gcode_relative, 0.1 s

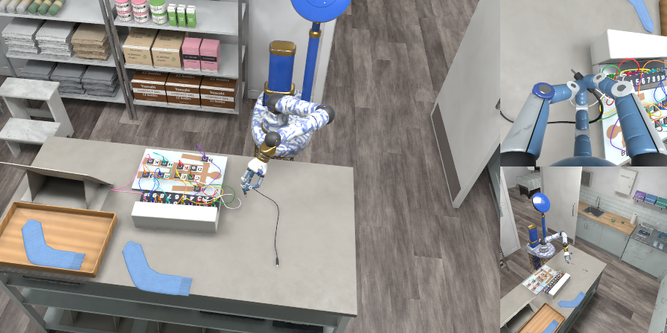R 630 -93 189, 54 -39 -74, -50 -86 9, 0, tips 0 -4 142, 10 1 145, -10 2 145. Base. Camera 1854 46 1796, -64 -6 -76, -12 99 1

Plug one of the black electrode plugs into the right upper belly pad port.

G91 G1 X-13.9 Y-16.1 Z0.7 A-4.2 B3.2 C3.1 S11.3
